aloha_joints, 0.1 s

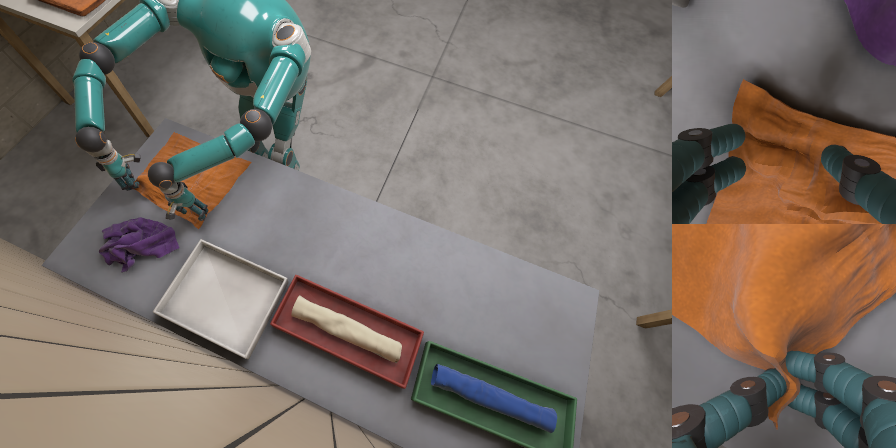R joints 108 38 -80 55 94 -85 -5, 644 -122 49, 0 0 -100, 71 71 0, 0, tips 0 -6 143, 12 7 145, -12 7 145. L joints 104 35 -72 51 -93 87 -41, 652 126 38, 0 1 -100, 20 -98 -1, 47, tips 0 32 145, 12 -32 146, -12 -32 146. Torso joints 409. Base. Camera 940 769 1116, -39 -15 -91, -42 91 2
[1.821, 0.618, -1.263, 0.884, -1.629, 1.525, -0.715, 0.37, 0.000, 0.032, 0.145, 0.012, -0.032, 0.146, -0.012, -0.032, 0.146, 1.884, 0.665, -1.389, 0.956, 1.638, -1.476, -0.089, 0.00, 0.000, -0.006, 0.143, 0.012, 0.007, 0.145, -0.012, 0.007, 0.145, 0.409, 0.000, 0.000, 0.000]

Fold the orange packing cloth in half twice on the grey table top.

[1.823, 0.610, -1.266, 0.871, -1.629, 1.521, -0.837, 0.36, 0.000, 0.031, 0.145, 0.012, -0.031, 0.146, -0.012, -0.030, 0.146, 1.884, 0.665, -1.389, 0.956, 1.638, -1.476, -0.089, 0.00, 0.000, 0.004, 0.138, 0.012, -0.001, 0.141, -0.012, -0.001, 0.142, 0.409, 0.000, 0.000, 0.000]
